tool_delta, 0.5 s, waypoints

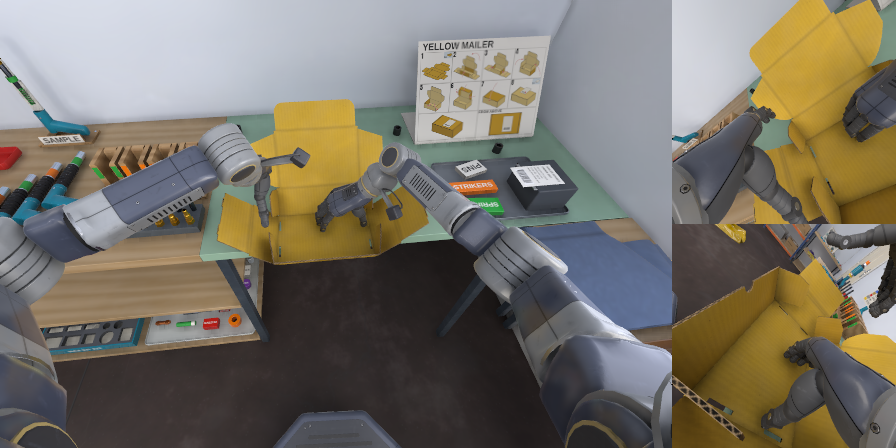R 17 623 493, -3 99 11, -99 -2 -13, 92, tips 15 -8 124, 19 99 125, 4 98 125, -12 99 122, -28 99 105. L -153 495 466, 1 100 -3, 13 -3 -99, 96, tips 15 36 106, 21 -130 107, 4 -130 108, -13 -131 104, -31 -125 83. Base. Camera 1399, 0 78 62, 100 0 0

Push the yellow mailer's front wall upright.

R504497514499501499485t500505501i502499501m500500500r500500500l500500500 L514489553499500498500t500500500m500500500r500499500l500500500 B500500500
